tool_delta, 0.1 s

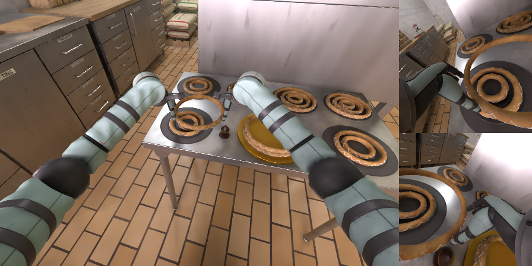R 97 432 526, -24 97 4, 13 -1 99, 47, tips 9 0 105, 11 81 106, 5 37 53. L -90 435 526, 26 96 4, 12 0 -99, 48, tips 9 1 105, 11 -82 106, 5 -37 55. Base. Head 0 33. Camera 516, 1 73 69, 100 -1 0

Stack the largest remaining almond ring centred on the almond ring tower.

R494499498500501500485t504504501i501496501m500500500 L511503499500499500485t504495501i501506501m500500499 B487456458
